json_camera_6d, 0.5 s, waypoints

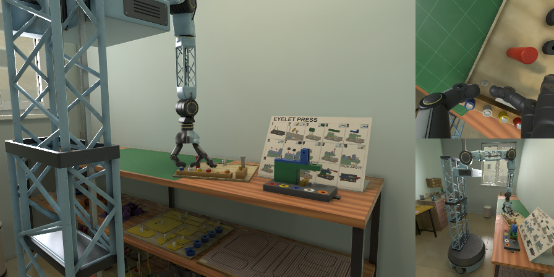R -94 134 1369, 1 99 13, 99 -2 10, 17, tips 0 -21 157, 30 122 159, 0 19 160, -30 123 158. Base. Camera 332, -1 -99 -12
{"arm": {"position": [-0.094, 0.134, 1.369], "rotation": [-0.106, -0.127, 0.986, 0.994, -0.022, 0.104], "gripper": 0.017, "thumb": [0.000, -0.021, 0.157], "index": [0.030, 0.122, 0.159], "middle": [0.000, 0.019, 0.160], "ring": [-0.030, 0.123, 0.158]}, "base": [0.000, 0.000, 0.000]}

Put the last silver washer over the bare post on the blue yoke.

{"arm": {"position": [-0.093, 0.156, 1.371], "rotation": [-0.115, -0.126, 0.985, 0.993, -0.023, 0.113], "gripper": 0.017, "thumb": [0.000, -0.021, 0.158], "index": [0.030, 0.125, 0.157], "middle": [0.000, 0.019, 0.160], "ring": [-0.030, 0.125, 0.157]}, "base": [0.000, 0.000, 0.000]}
